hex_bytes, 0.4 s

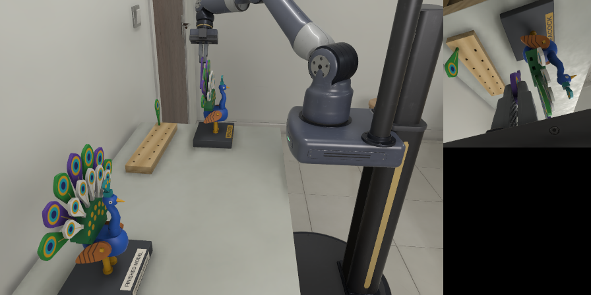R -75 344 1426, -5 85 -52, 100 0 -9, 5. Base. Camera 1392, 0 46 89, 100 0 0

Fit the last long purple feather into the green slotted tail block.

84F9467DB8027457DCF13800800800
